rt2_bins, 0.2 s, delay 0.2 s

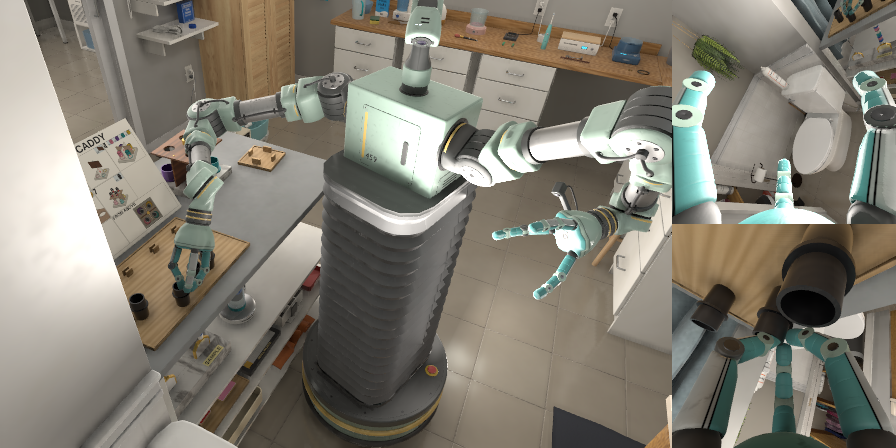R 573 -204 69, 54 30 -79, -49 87 0, 6, tips 0 -11 147, 9 5 147, -9 5 147. L 198 397 320, 85 -48 -21, -53 -80 -29, 142, tips 0 82 147, 71 -41 147, -71 -41 147. Base. Camera 939 545 897, -60 -50 -63, -66 75 5

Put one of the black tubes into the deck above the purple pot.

0 128 128 128 128 128 128 255 128 133 125 126 126 125 131 126 125 128 128 128 128 128 128 0 128 128 128 128 128 128 128 128 128 128 128 128
